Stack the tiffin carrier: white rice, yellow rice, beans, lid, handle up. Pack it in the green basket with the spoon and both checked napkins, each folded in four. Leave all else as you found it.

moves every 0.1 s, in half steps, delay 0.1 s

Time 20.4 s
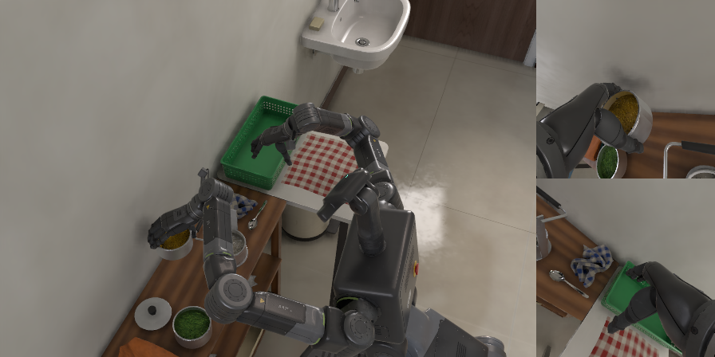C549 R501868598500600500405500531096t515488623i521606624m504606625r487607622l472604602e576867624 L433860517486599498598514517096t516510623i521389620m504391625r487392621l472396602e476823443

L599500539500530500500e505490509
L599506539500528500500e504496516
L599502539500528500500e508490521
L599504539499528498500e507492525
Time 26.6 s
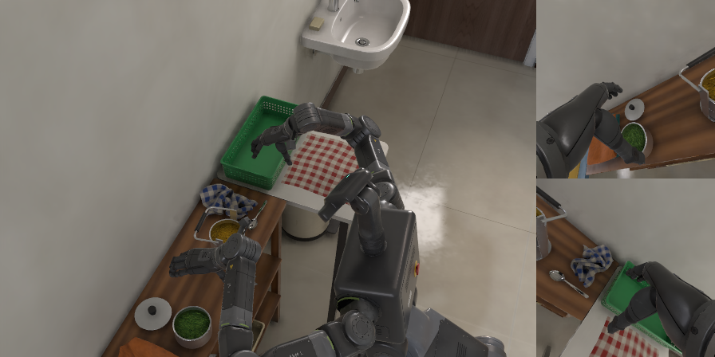C549 R501868598500600500405500531096t515488623i521606624m504606625r487607622l472604602e577867624 L451863483486599504596514475096t515523617i521383618m504382619r487382615l473388597e482831399

L471556419
L480582445
L490598474
L499588492
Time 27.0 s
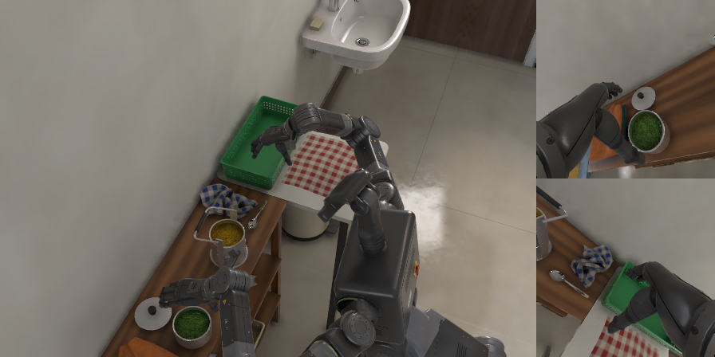C549 R501868597500600500405500531096t515488623i521606624m504606625r487607622l472604602e577867624 L445876468487599504596514476096t515523617i521383618m504382619r487382615l473388596e490842384

L502564499
L502536499
L502514499
L502502499
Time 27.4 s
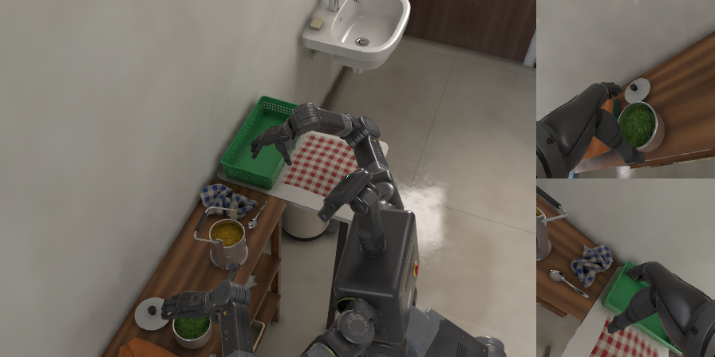C549 R501868597500600500405500531096t515488623i521606624m504606625r487607622l472604602e577867624 L445888468486599504596514476096t515523617i521383618m504382619r487382615l472388596e490848382

hold
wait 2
L502508499
L503520501
L503534501e497506503
